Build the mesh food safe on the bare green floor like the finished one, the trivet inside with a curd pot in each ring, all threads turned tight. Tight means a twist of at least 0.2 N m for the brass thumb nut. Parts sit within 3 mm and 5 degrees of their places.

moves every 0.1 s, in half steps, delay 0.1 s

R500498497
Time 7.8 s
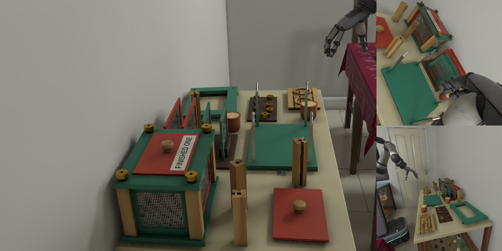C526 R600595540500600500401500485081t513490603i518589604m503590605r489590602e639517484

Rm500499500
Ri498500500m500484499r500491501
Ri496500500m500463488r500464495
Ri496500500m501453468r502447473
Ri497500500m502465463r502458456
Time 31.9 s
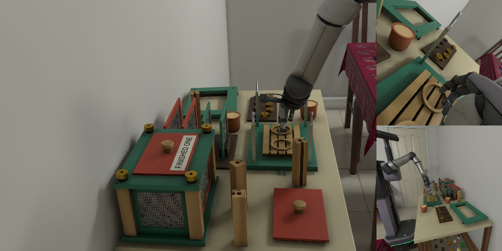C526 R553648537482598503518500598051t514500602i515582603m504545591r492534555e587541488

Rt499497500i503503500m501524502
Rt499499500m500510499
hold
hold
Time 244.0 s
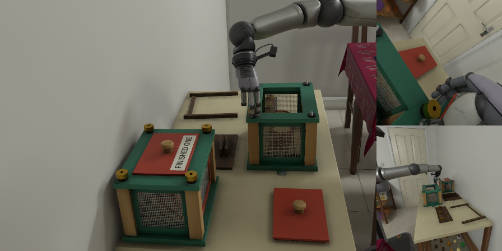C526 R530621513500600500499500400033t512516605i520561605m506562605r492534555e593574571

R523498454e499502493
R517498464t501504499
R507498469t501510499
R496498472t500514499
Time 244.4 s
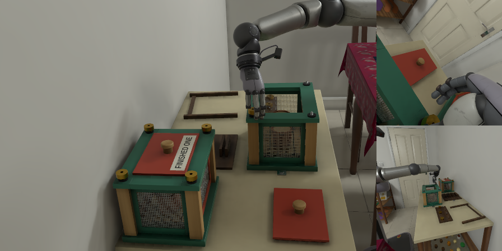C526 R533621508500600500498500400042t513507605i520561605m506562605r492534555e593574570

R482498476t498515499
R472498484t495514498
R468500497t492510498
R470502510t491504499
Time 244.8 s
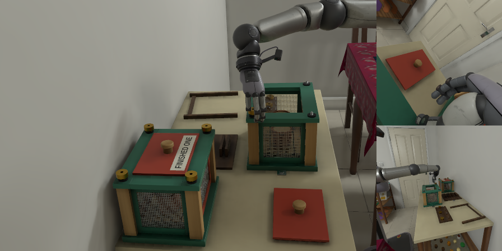C526 R531620504500600500499500400028t518521604i520561605m506562605r492534555e593575564

R482500522t494499500
R494498528t497496501
R507498525t499495501
R515500519t501492501
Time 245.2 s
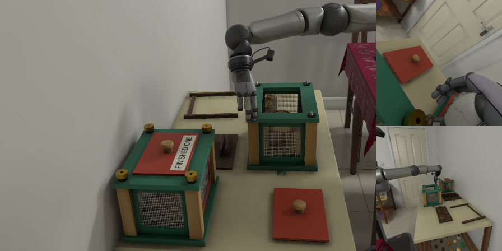C526 R527621507500600500499500400023t509526603i520561605m506562605r492534555e593577559

R521500511t503491502
R528498501t506490502
R531498491t509493502
R533498484t512496501
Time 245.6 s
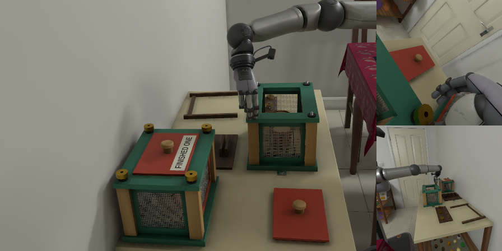C526 R529621510500600500499500400032t503517604i520561605m506562605r492534555e593575566

R530498480t515502501
R520498477t514508500
R506498475t509512500
R493500475t503512499
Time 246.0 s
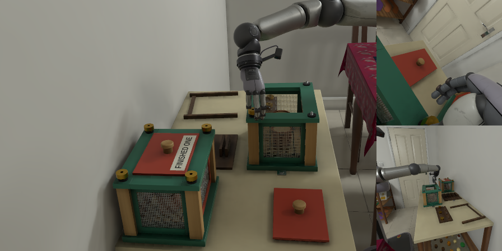C526 R533621508500600500499500400041t516508605i520561605m506562605r492534555e593573570

R483500481t500509499
R476500488t498506499
R473500501t496503500
R473500511t495500501
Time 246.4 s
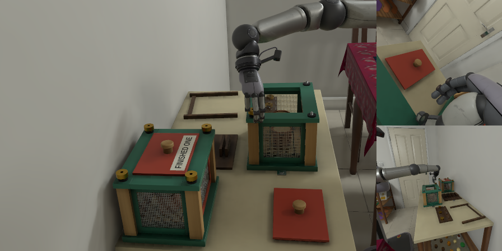C526 R531621504500600500499500400028t522521604i520561605m506562605r492534555e593575563

R482502522t493497501
R490500530t491493501
R502502532t491489501
R511502527t493485502
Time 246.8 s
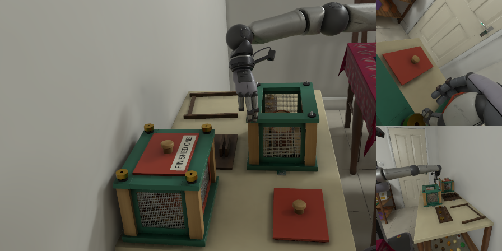C526 R527620506500600500499500400020t516529602i520561605m506562605r492534555e593577558

R521502517t496481503
R528500506t501480503
R532500496t506483502
R533498487t511490501
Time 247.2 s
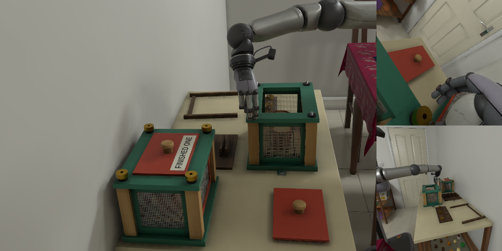C526 R529621509500600500499500400033t502516603i520561605m506562605r492534555e593575566

R527498482t512498501
R518498481t511505501
R506500478t508510501
R496500478t504512500
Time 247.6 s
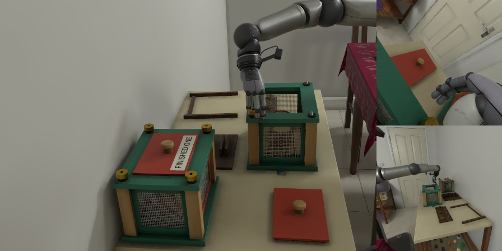C526 R533621508500600500499500400046t513503604i520561605m506562605r492534555e593573570

R484500482t501513500
R476498486t498513500
R471498495t494513499
R469500506t490510499
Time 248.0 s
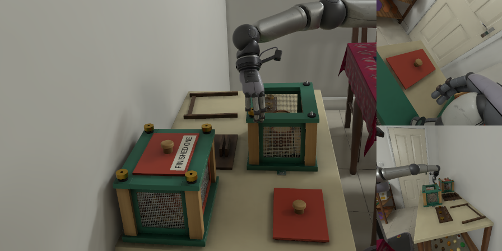C526 R531621504500600500498500400033t525516605i520561605m506562605r492534555e593575561

R479502522t489504499
R489502531t490498500
R503502530t492494501
R511500527t494489502
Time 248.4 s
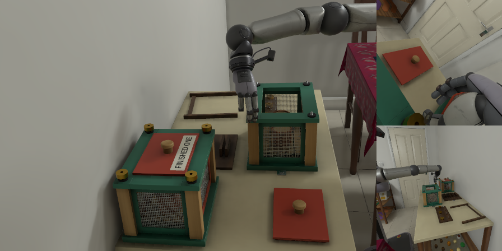C526 R527621507500600500499500400020t512529602i520561605m506562605r492534555e592576560

R519500531t498486503
R521500537t501484503
R519500531t506484503
Rt509489501
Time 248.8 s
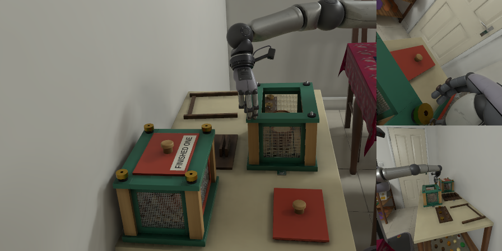C526 R529621511500600500499500400029t504520604i520561605m506562605r492534555e593574567

Rt505499500
Rt502504500
R502500499t501505500
R503498498t500504500e502504503
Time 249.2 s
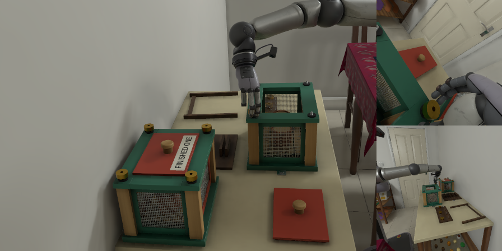C526 R530621513500600500499500400036t512513605i520561605m506562605r492534555e593574571

R513498480e501504502
R522498460
R521498456
R516498462t501504499
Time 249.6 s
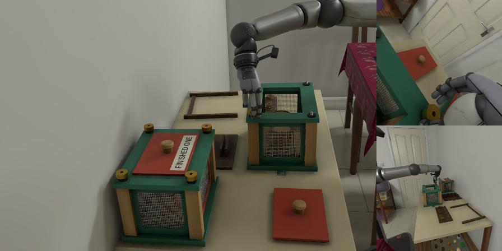C526 R532621510500600500498500400038t511511605i520561605m506562605r492534555e593574570

R507498469t502510499
R495498471t500514499
R483498478t497514499
R473498485t495513498
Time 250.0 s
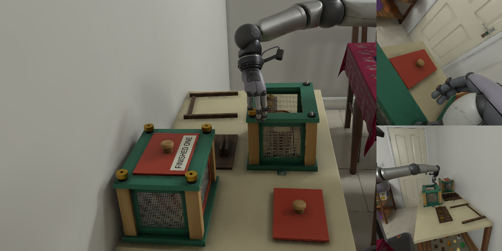C526 R533621506500600500498500400036t519513605i520561605m506562605r492534555e593574566

R468500497t492510498
R470500510t491504499
R482500522t494499500
R494498528t497496501
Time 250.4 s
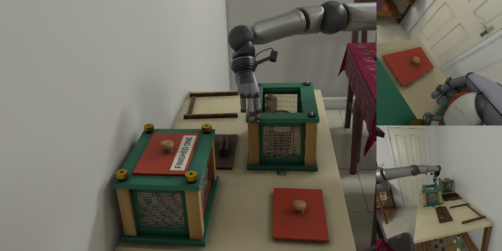C526 R528621505500600500498500400024t511526603i520561605m506562605r492534555e593577558

R506498524t500494501
R513498520t502491502
R520498525t504489502
R521498534t506487502
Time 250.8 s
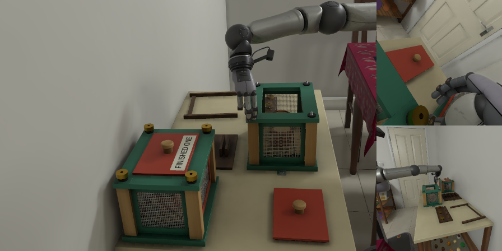C526 R527621508500600500499500400023t507526602i520561605m506562605r492534555e592576562

R520500530t508488502
Rt511490502
Rt504498501
Rt500503500
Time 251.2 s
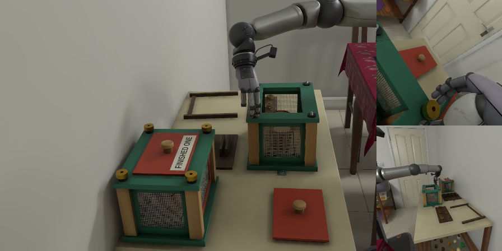C526 R530621514500600500499500400037t514512605i520561605m506562605r492534555e593574571

hold
Rt499504499
hold
hold
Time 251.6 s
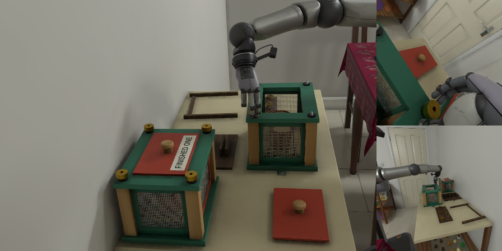C526 R530621513500600500499500400032t513517604i520561605m506562605r492534555e593574571

R503496498
hold
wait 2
R500500500t499502500i500497500m500496500
R500500500500508500500t499504500i500495500m500495500
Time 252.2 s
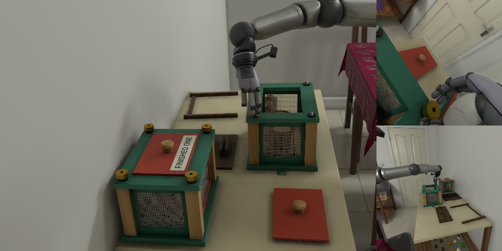C526 R530621513500600500499500400031t513518604i520561605m506561605r492534555e593574571

R500500500501542502500m500495500
R500498500501582502500t500503500i500495500m500494500e518454569
R504498499500608500500t500503500i500495500m500495500
R506498498498616501500t500498500i499500500m500494500
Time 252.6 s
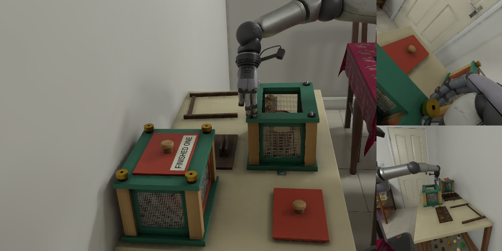C526 R530621514500600501461501408022t512521604i520556606m506555606r492534555e595568579

R505498496497616500500t501502500i499498500m499498499
R505500496497614500500t502513497i499494498m499493497r500500499
R504500499497616500500t502523493i499489496m499489494r500500497
R502498503498620501500t503524492i499489496m499487494
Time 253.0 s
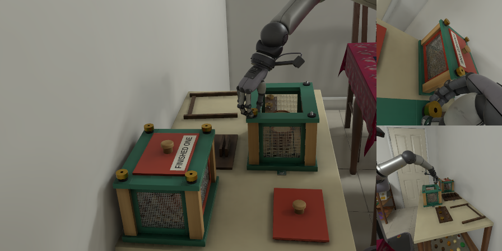C526 R531622513501600500412501452018t510523604i520553605m505555606r492534554e602547570

R500496503501624502500t505523492i498489497m499484494
R500496503501626502500t507522492m499484493r500500498
R503498500500474500500t508522492i498489496r500500498
Rr500500498
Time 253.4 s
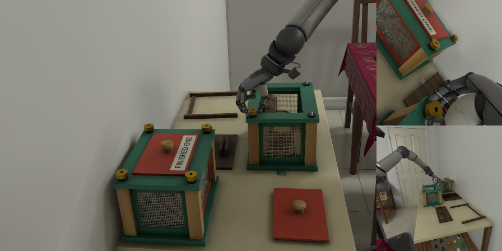C526 R530621513501600500401501511017t508524604i520552605m504555606r492534551e608540549

R505498504
Rr500501498
Rt498522492i497487496m501486494
R504498495500502500500
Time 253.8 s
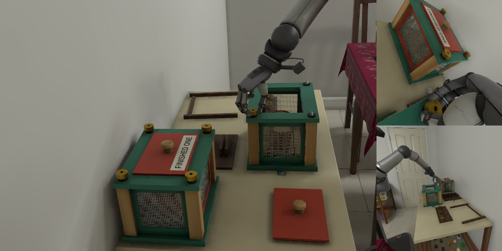C526 R530622513501600500403501475016t517524604i520553605m504554605r492535549e606542559

Rt497521492r500501498
hold
R505498496
R502498499500500500500
